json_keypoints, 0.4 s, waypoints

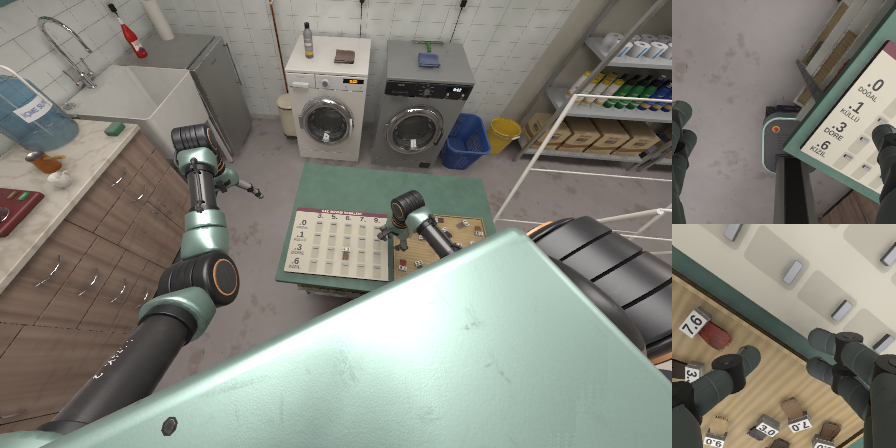R 355 -365 73, -3 -2 -100, 99 16 -3, 34, tips 0 -26 145, 12 26 147, -12 24 146. L 615 91 252, 0 0 -100, 0 -100 0, 126, tips 0 75 145, 12 -74 147, -12 -74 147. Base. Head -24 60. Camera 115 -29 829, 45 -20 -87, -41 -91 0
{"right": {"points": [358.4, -362.1, 193.3, 328.7, -369.3, 74.2, 381.8, -360.7, 72.6], "thumb": [0.0, -26.0, 145.3], "index": [11.5, 25.5, 147.1], "middle": [-11.5, 24.2, 146.1]}, "left": {"points": [615.3, 90.6, 371.7, 615.0, 17.7, 251.6, 614.8, 163.8, 251.7], "thumb": [0.0, 75.1, 145.4], "index": [11.5, -74.1, 146.5], "middle": [-11.5, -74.1, 146.5]}, "base": [0.0, 0.0, 0.000], "head": [-0.419, 1.048]}

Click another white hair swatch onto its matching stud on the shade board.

{"right": {"points": [302.9, -477.2, 186.5, 272.3, -486.4, 67.7, 324.4, -501.2, 67.8], "thumb": [0.0, -26.6, 145.8], "index": [11.5, 25.1, 147.0], "middle": [-11.5, 24.6, 146.2]}, "left": {"points": [614.9, 90.8, 371.7, 614.7, 17.8, 251.7, 614.5, 163.9, 251.8]}, "base": [0.0, 0.1, 0.000]}
